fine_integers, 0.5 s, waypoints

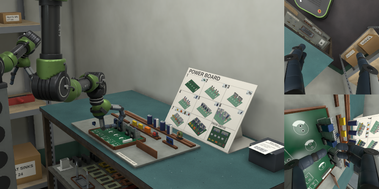R 435 -153 64, 64 -30 -71, 64 -30 71, 22, tips 0 -20 129, 12 20 131, -12 19 130. L 324 412 175, 0 0 -100, -35 94 0, 126, tips 0 75 145, 12 -74 147, -12 -74 147. Base. Camera -685 -1256 654, 73 63 -28, 65 -76 0
43528,-15284,6443,20509,12995,5409,2184,0,-1974,12909,1151,1951,13100,-1151,1889,13050,32377,41177,17505,-5507,30913,17,12610,0,7518,14543,1151,-7408,14653,-1151,-7408,14653,0,0,0

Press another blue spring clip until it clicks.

43521,-15263,5697,20530,12988,5380,2200,0,-1953,12905,1151,1961,13092,-1151,1845,13049,32368,41194,17499,-5508,30912,13,12610,0,7520,14542,1151,-7410,14652,-1151,-7410,14652,-1,0,5
